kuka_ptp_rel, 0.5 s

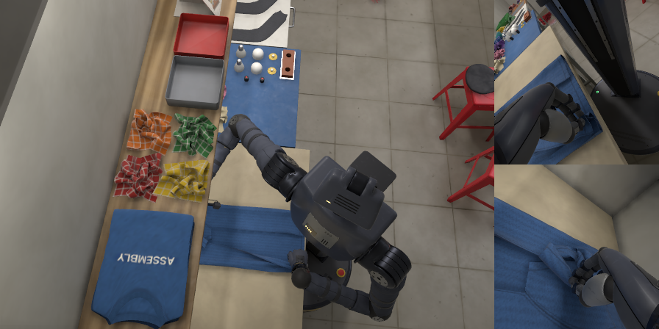R joints -36 57 12 110 66 -39 -19, 366 -411 48, 0 0 -100, 92 39 0, 0, tips 15 49 120, 21 54 125, 4 54 124, -13 50 122, -28 52 109. L joints 5 22 -60 122 46 -96 -71, 158 15 38, 7 5 -100, 78 61 9, 0, tips 17 -44 122, 21 -59 125, 3 -56 125, -12 -51 122, -27 -54 109. Torso joints 751. Base. Camera 541 49 1784, -29 -27 -92, -70 72 1

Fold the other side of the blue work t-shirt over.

R: PTP_REL {A1 -0.11, A2 -0.06, A3 0.02, A4 -0.04, A5 0.02, A6 0.09, A7 -0.13}
L: PTP_REL {A1 0.03, A2 -0.14, A3 0.07, A4 -0.12, A5 0.16, A6 -0.07, A7 0.09}
L: GRIP(0.5)
